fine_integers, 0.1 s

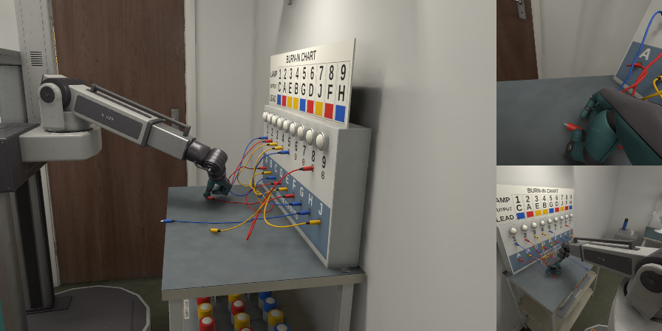R 557 -105 16, -30 31 -90, 72 70 0, 7, tips 18 29 104, 18 67 105, 6 36 87, -8 31 78, -18 32 70. Base. Camera 330 -1456 469, 26 94 -23, 96 -26 2
55686,-10451,1557,-10598,-25020,-2362,717,1771,2929,10374,1757,6692,10543,612,3600,8667,-842,3129,7802,-1800,3185,7005,0,0,0

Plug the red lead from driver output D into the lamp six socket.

55688,-10400,1212,-10580,-25027,-2364,704,1770,2947,10382,1752,6659,10537,618,3572,8646,-848,3119,7778,-1805,3288,6948,2,6,1
